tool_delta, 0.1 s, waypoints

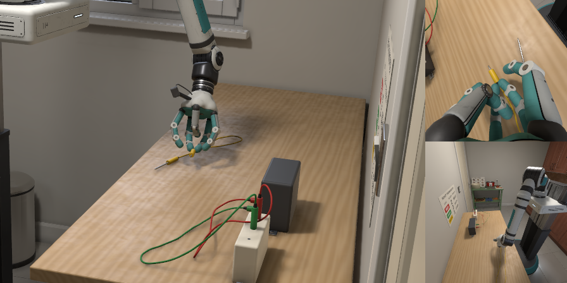R -14 597 1796, -10 82 -56, 16 57 81, 20, tips 0 28 100, 33 -11 147, 8 8 148, -9 10 149, -33 -11 147. Camera 658, 2 31 95, 100 -6 0

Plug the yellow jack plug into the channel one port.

R496495501503495492485t500499500i500501500m492498497r508499498l500500500
